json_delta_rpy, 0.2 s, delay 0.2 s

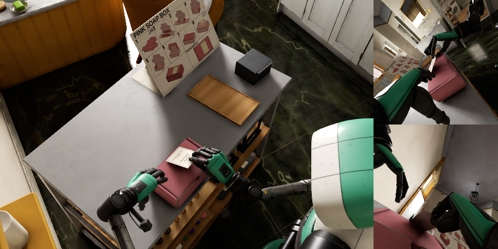R 534 -27 865, 92 -2 -40, 40 -1 92, 0, tips 15 40 124, 21 51 125, 4 52 125, -12 51 121, -28 49 109. L 574 140 841, 8 -26 -96, 1 97 -26, 96, tips 15 13 123, 21 -106 124, 4 -106 126, -12 -106 121, -28 -104 102. Base. Camera 172 475 1904, 36 -47 -81, -80 -60 -1

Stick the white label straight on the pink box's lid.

{"right": {"position": {"x": -3.3, "y": 0.6, "z": -9.1}, "rotation": {"roll": 0.4, "pitch": 1.8, "yaw": 0.0}}}
